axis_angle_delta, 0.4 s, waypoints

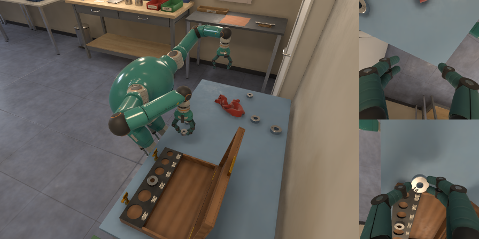R 382 -271 128, 1 2 -100, 96 27 1, 28, tips 0 -23 145, 12 23 146, -12 22 146. L 384 394 161, 0 0 -100, -92 -40 0, 79, tips 0 49 145, 12 -48 147, -12 -48 147. Base. Camera 689 -1009 931, -30 68 -67, 91 41 0

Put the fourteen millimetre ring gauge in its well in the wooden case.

right position: -2.9 -15.4 -1.5; rotation: -0.05 -0.01 1.00 22.3; gripper: 1.4; thumb: 0.0 1.8 -0.7; index: 0.0 -1.5 -0.5; middle: 0.0 -1.4 -0.5
left position: 0.0 0.0 0.0; rotation: 0.99 0.17 -0.02 0.1; gripper: 7.9; thumb: 0.0 0.0 0.0; index: 0.0 0.0 0.0; middle: 0.0 0.0 0.0
base: 0.0 0.0 0.0
